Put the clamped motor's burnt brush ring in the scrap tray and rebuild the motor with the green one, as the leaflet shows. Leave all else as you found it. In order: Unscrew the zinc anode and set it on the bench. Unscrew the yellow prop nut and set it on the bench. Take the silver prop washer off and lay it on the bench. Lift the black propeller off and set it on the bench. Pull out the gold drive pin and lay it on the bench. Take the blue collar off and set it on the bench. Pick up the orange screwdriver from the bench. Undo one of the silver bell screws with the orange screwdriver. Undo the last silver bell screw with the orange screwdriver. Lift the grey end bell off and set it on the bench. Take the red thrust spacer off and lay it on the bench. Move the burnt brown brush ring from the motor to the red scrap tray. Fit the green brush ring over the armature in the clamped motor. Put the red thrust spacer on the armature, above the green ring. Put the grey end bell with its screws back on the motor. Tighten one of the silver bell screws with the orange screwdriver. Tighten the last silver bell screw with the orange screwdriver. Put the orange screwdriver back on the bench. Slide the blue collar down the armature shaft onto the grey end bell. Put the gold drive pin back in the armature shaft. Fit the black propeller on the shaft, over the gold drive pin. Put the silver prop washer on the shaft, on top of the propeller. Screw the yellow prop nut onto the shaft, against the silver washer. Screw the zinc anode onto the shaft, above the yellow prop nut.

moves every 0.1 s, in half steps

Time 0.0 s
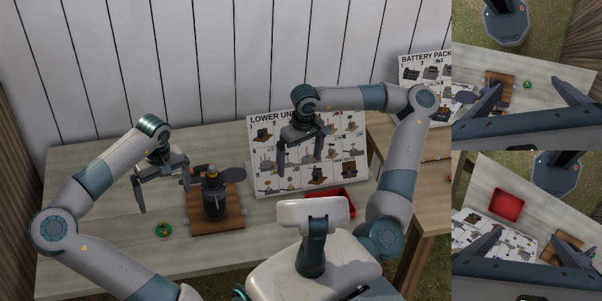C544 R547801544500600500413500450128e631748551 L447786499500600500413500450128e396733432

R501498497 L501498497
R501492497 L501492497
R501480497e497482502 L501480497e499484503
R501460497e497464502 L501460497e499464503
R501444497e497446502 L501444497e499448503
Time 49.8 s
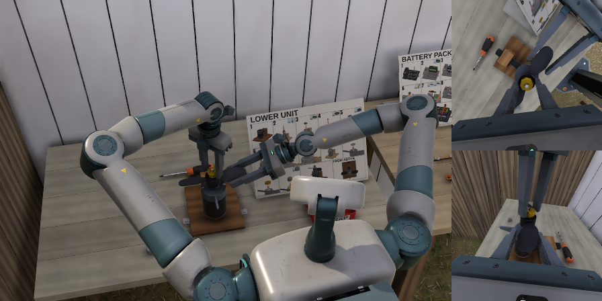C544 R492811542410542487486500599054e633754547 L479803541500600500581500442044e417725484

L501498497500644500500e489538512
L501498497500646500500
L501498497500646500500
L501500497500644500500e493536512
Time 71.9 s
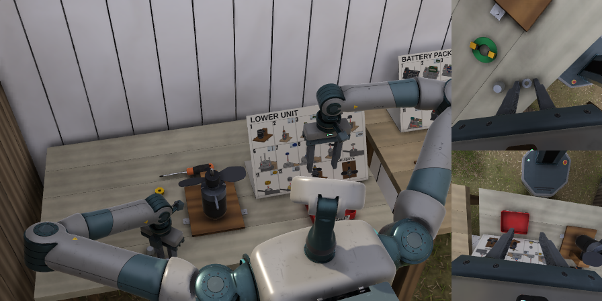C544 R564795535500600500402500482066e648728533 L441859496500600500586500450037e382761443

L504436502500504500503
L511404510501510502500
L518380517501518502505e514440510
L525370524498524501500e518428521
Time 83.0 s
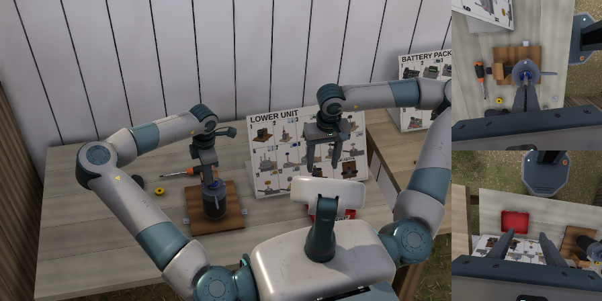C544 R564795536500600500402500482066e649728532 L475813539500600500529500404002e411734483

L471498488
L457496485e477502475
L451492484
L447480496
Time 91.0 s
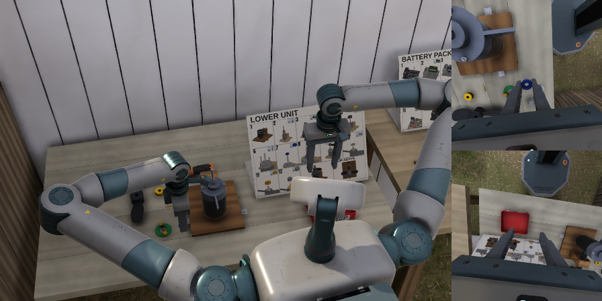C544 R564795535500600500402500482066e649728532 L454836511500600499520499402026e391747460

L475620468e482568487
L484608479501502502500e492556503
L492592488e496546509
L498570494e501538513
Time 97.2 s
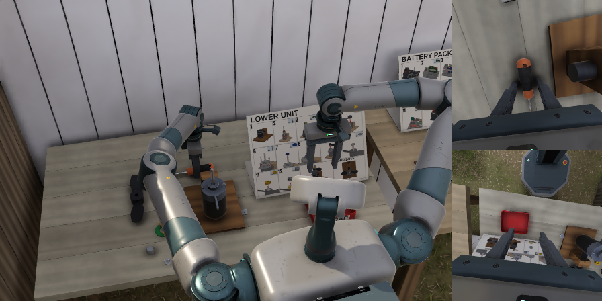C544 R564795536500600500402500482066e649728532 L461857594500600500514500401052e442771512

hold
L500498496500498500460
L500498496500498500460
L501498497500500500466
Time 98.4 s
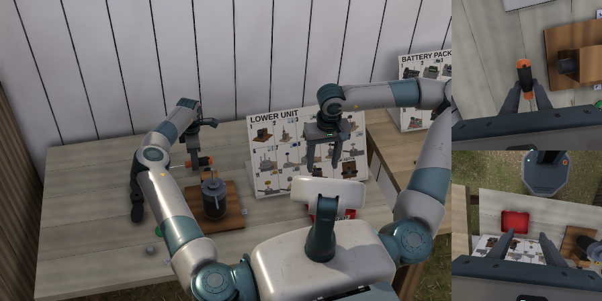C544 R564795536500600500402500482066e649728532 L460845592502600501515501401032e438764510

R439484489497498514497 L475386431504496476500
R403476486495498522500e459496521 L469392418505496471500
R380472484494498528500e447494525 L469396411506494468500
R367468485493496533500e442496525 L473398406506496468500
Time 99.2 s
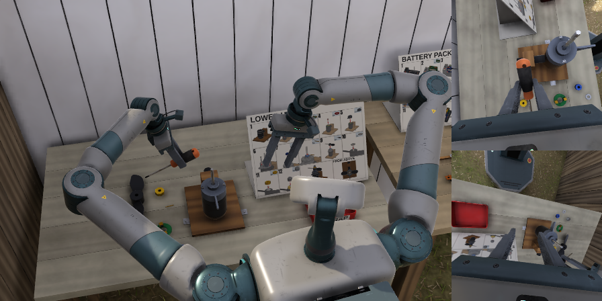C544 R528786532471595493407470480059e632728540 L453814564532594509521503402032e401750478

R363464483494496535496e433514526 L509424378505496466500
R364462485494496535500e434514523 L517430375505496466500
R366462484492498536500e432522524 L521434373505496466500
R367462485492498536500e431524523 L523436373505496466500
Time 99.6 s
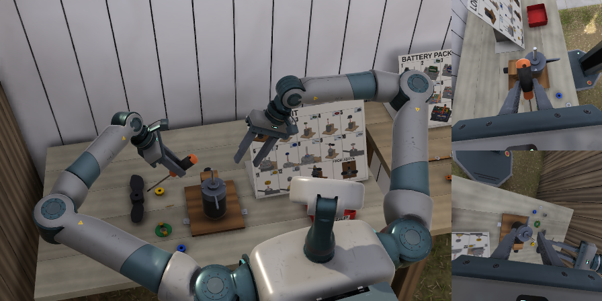C544 R502780529452587487416450480055e621729543 L455801541551585514524502403031e388752457

R366462484492498536496e429528522 L523438376504496469500
R367464485494496535500e426530521 L523444391503498472500
R372466485494496535500e426532519 L518454410502498477500
R392484486494498528500 L514470444
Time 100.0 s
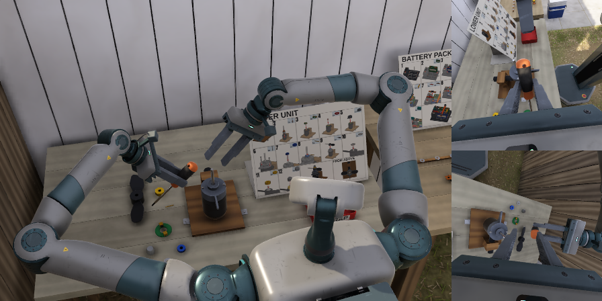C544 R480774526437575482427434481051e608733547 L458793524562576518526501404032e381755437

R411504488496498519500 L508484471500500493500
R433524488498500511500
R445538488
R451546484
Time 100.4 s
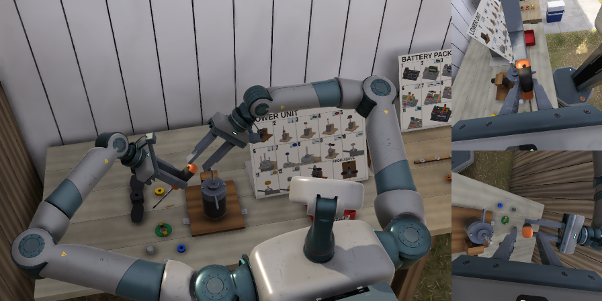C544 R468778525432571481431430482051e598737548 L459792522564575517526500404032e380756434

R454548484
R459544484
R464540488501500502500
R476526492
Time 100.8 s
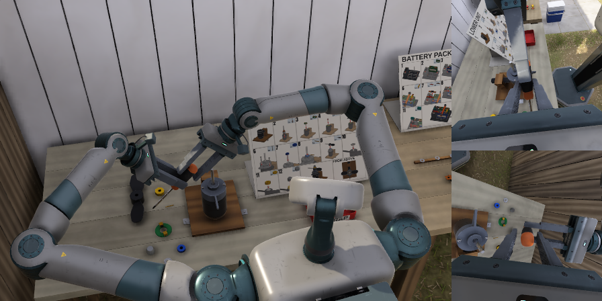C544 R460786522432571481432429482051e591741549 L458792522564575518526500404032e380756434

hold
hold
R503498498500500500460
R503498498500500500460 L503498498
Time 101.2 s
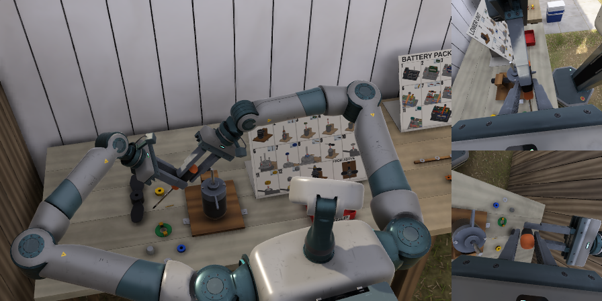C544 R459787522432571481432429481029e589742549 L459792522564575518526500404032e380756434

R503498498500500500464
hold
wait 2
L502496499500500500521
hold
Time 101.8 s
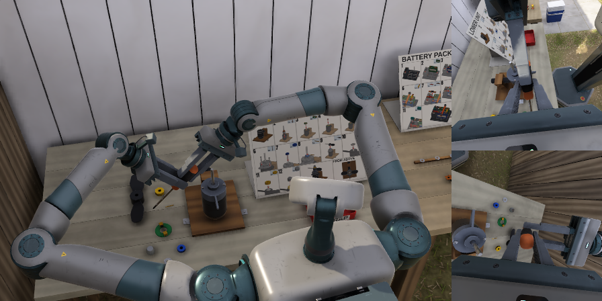C544 R459787522432571481432429481029e589742549 L459792522564575518526500404037e380756434

hold
L503498498
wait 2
L497490495
L483476492
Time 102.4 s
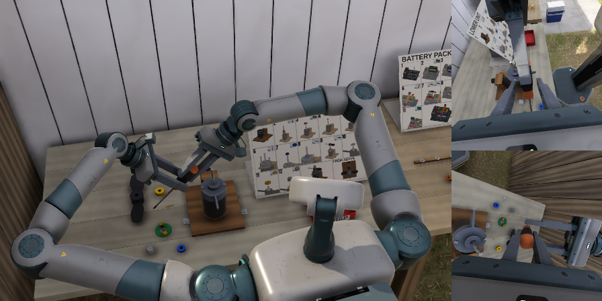C544 R459787522432571481432429481029e589741549 L458791522564575517526500404052e380756434

L463458490501502502500
L439444489502504503500
L425448494506516510500
L418470502516536521500e507482522
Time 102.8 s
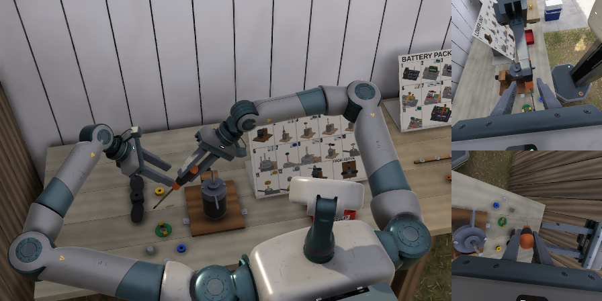C544 R459787522432571481432429481029e589741549 L449784521563576517524502403052e380755431

R504494502498508497500 L418494512523554533500e511478540
R505490508495522489500 L417514522528564539500
R508480516489540476500e474420471 L416522525529566541500
R510472520485558465500 L416526525529566541500
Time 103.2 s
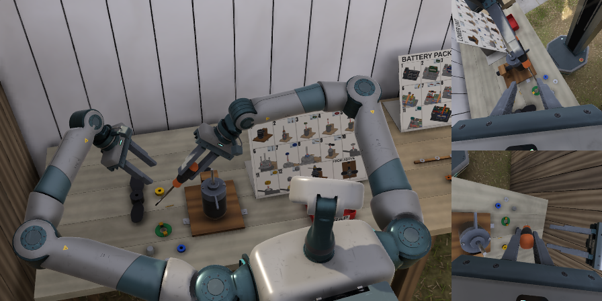C544 R460786524436576487424435494029e588736547 L434785524551586509485519403052e382752438

R512464523481574455500 L420530523530566543500
R516460525479584449500 L427538523530566543500
R520458528478588447500 L440546522524568542512
R522454526477590446500 L453556516518570539500
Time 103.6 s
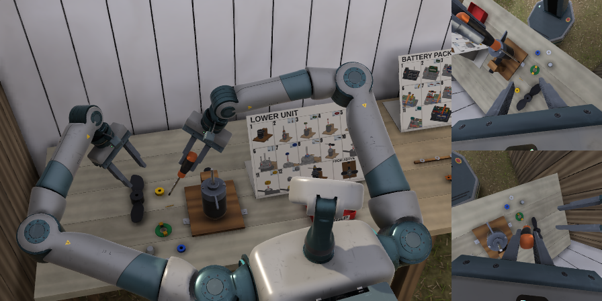C544 R461780528455589501416457533029e577716536 L422791528535593508450526418065e383752443

R523456525477590446500 L469564511510574538514e511506540
R523454521477590446500 L480574506507574536500e510508534
R524460518479594452500 L489578502504574536513
R521468515481598460500 L497580499504572533500
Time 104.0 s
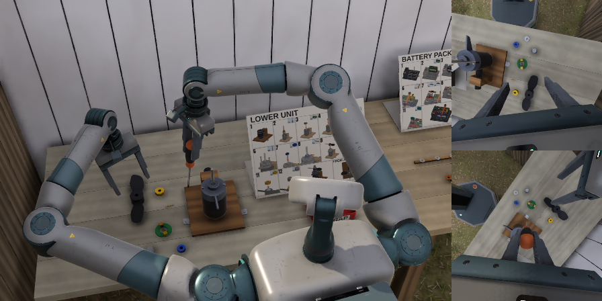C544 R465773532490599503443492582029e559708524 L417804529514599501413513453092e384753448

R519480514486608474500e428492451 L502574499503564531507
R516490514491618487500e456488461 L502560499505552526500
R515496512497628495500e478480469 L504540500502536518500
R515500512502632499500e488480474 L503520498501520509500
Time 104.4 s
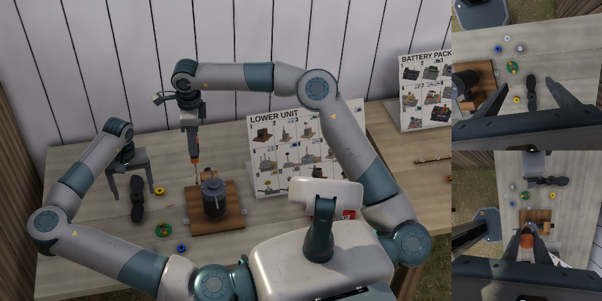C544 R467771535500600500508500600029e551705516 L417814529501600500402501480099e385756451

R513502513502634499500e491480475
R513504513500636500500e491482475
R511506514501636502500e490482473
R512506511501636502500e489482471
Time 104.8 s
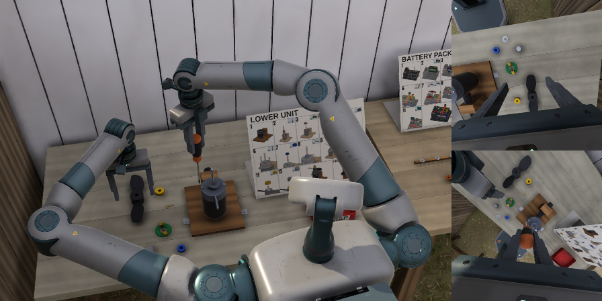C544 R468772537500600500569500572029e551701512 L417815529500600500402500482099e385756451

R511508510501632502500e484484472
R510508508500630500500e483490477
R508512505500622500500e489504498
R506512501500610500500e497516518
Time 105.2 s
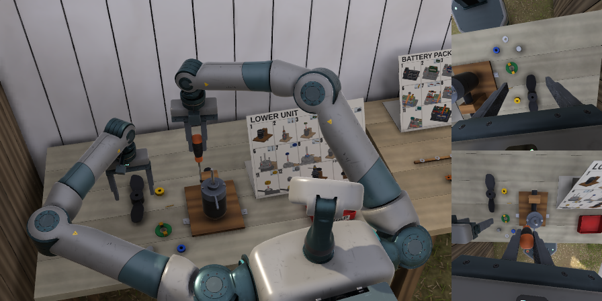C544 R470774539500600500600500497029e550698508 L417815529500600500402500482099e385756451

R504512500500592500500e505524530
R504508500500572500500e504524528
R503504498500550500500e501522523
L503498498
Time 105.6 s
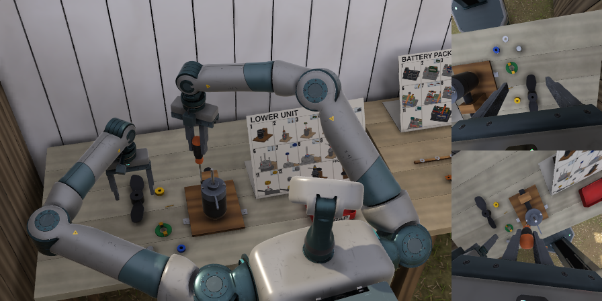C544 R470776539500600500592500460029e551700512 L417815530500600500402500482099e385756451

hold
R503498498
hold
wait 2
R503498498500502500500
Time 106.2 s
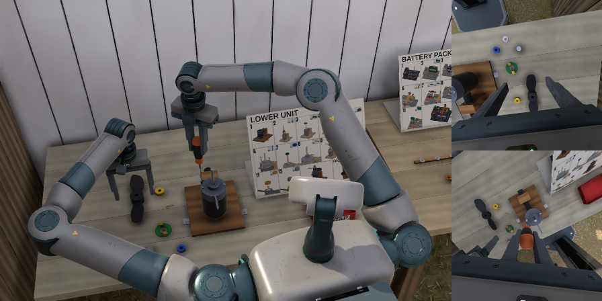C544 R470776539500600500590500456029e551701513 L417815529500600500402500482099e385756451

R506498498 L504496500
R508498497 L506496498
hold
hold
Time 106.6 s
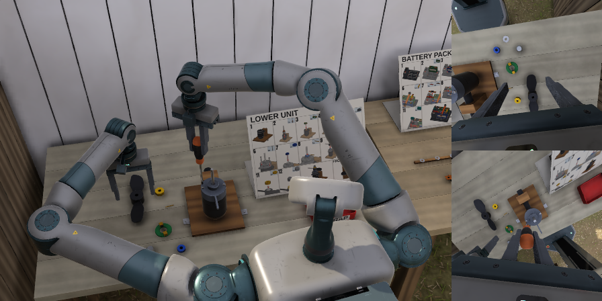C544 R470776539500600500589500455029e552700513 L418815529500600500402500482099e385756451

hold
L502498499
hold
R503500498
R503510498
R502520499
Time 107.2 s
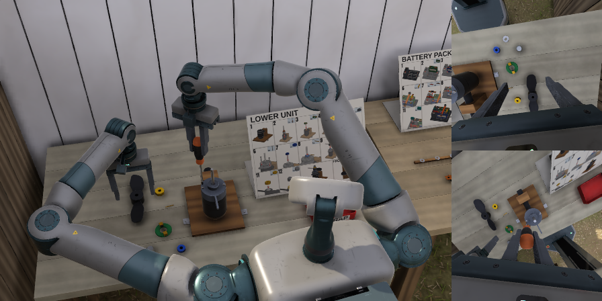C544 R470777539500600500589500455029e552700513 L418815530500600500402500482099e385756451

R502526499
R503524498
R503514498
hold
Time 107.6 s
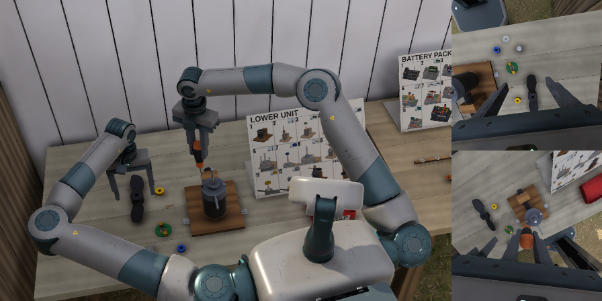C544 R470780539500600500589500455029e552701514 L418815529500600500402500482099e385756451

hold
hold
R502504499500454500500
R502504499500408500500
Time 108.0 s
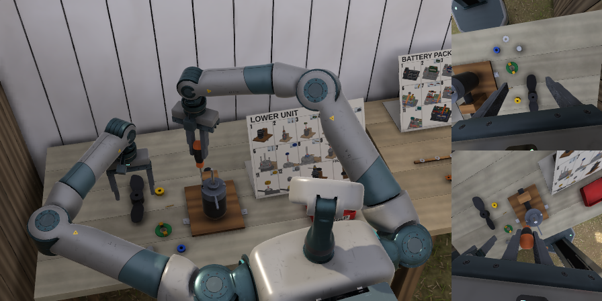C544 R470780539501600500594500465029e552702514 L418815529500600500402500482099e385756451

R501504497500370500500
R503504501498360501500
R502502499498358501500e508540538
R502502499498356501500
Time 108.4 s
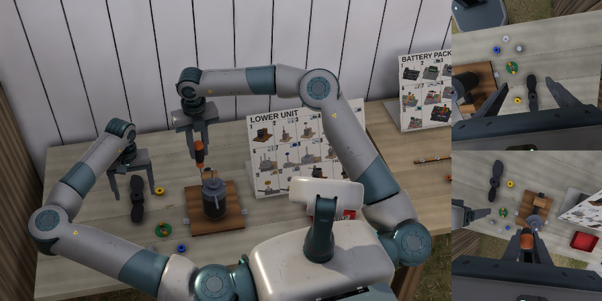C544 R470781539501600500591499543029e553708520 L418815530500600500402500482099e385756451

R501504497498356501500
R503504498499356503500
R501504497498356501500
R501504497498356501500e500540526
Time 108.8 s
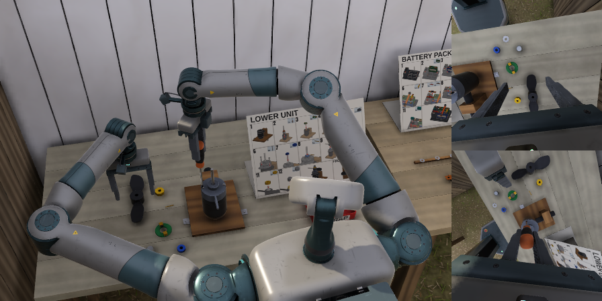C544 R470781539501600501530499596029e554713525 L418815529500600500402500482099e385756451

R502504496498356501500
R501504494498358501500
R503504498497358502500
R502504499496356500500
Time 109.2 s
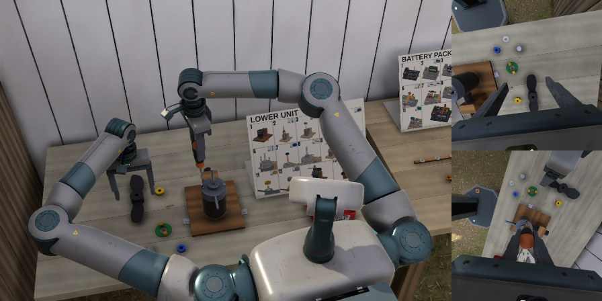C544 R470781538501600502460499591029e555718529 L418815530500600500402500482099e385756451

R502504499496356500500
R504504495498356501500e497534518
R503504493498356501500
R504504495498356501500
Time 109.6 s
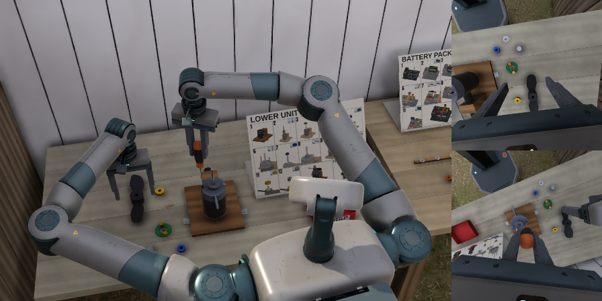C544 R470781539500600501402500522029e555723532 L418815530500600500402500482099e385756451

R502504496497356499500
R503504498497356499500
R503504498497356499500
R503504498497356499500
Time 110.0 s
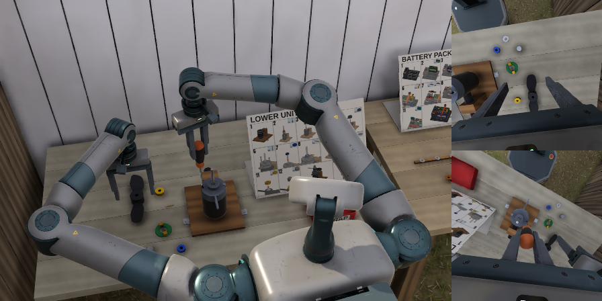C544 R470780539500600501412501452029e554728534 L418815530500600500402500482099e385756451

R503504498497358499500e493526507
R502504496499364498500
R504504495500402500500
R504504495500446500500
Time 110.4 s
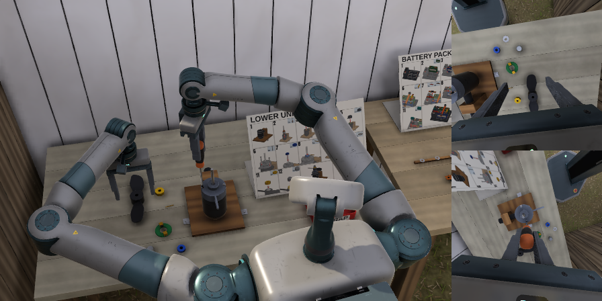C544 R470780539500600501473501404029e554731535 L418815530500600500402500482099e385756451

hold
hold
hold
hold
R503494501497516499500
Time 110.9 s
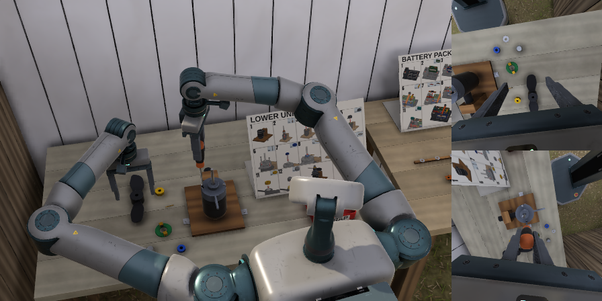C544 R470780539500600501478501403029e554732535 L418815530500600500402500482099e385756451

R501486502497538499500
R504484500498576501500
R502488499500608500500
R502492496502632499500
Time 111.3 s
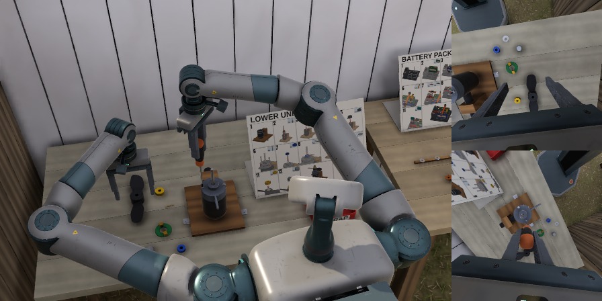C544 R470779539500600500445500416029e554730534 L417815530500600500402500482099e385756451

R503496498500640500500
R503498498500644500500
R504498495501644502500e502476489
R504496495501644502500
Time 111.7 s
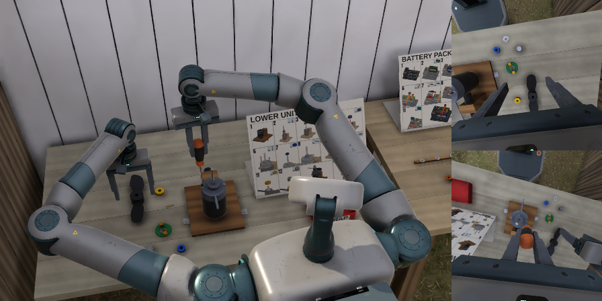C544 R470779539500600500404500473029e554726533 L417815530500600500402500482099e385756451

R503496498500644500500
R504496502498644501500
R504498502498644501500e498474485
R503498498501644502500
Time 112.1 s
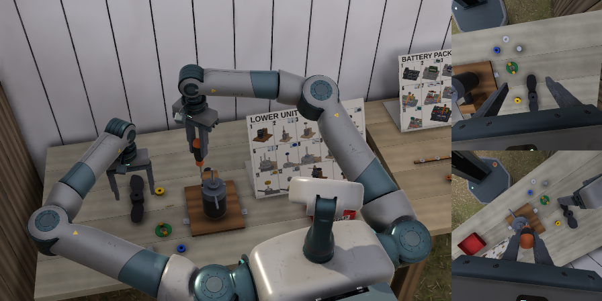C544 R470779539500600499421500561029e555722531 L418815530500600500402500482099e385756451

R505498497501644502500
R506496494501644502500
R501496497500646500500
R502496499500646500500
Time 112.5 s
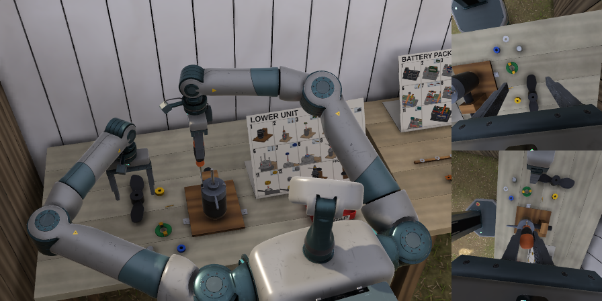C544 R470779539500600500493500600029e555716528 L418815530500600500402500482099e385756451

R502498499500644500500e487470473
R504498500500644500500
R505498497501644502500
R505496497501644502500
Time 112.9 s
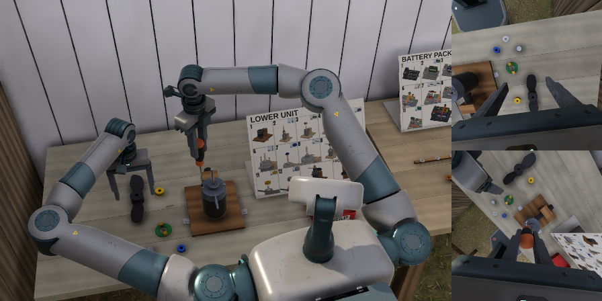C544 R470779539500600500561500579029e555710523 L417815530500600500402500482099e385756451

R504496500500644500500
R502496499500644500500e481470462
R502498499500638500500
R501498497502598499500
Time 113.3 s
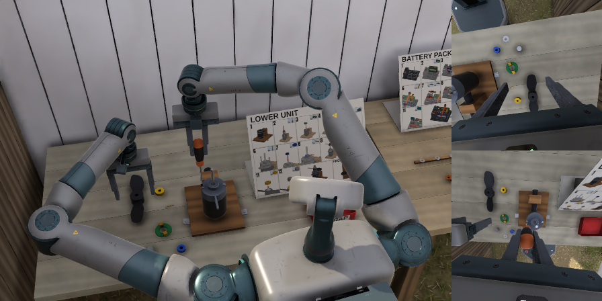C544 R470779539500600500600500498029e553704517 L418815530500600500402500482099e385756451

R504498500500554500500
R504496500
hold
hold
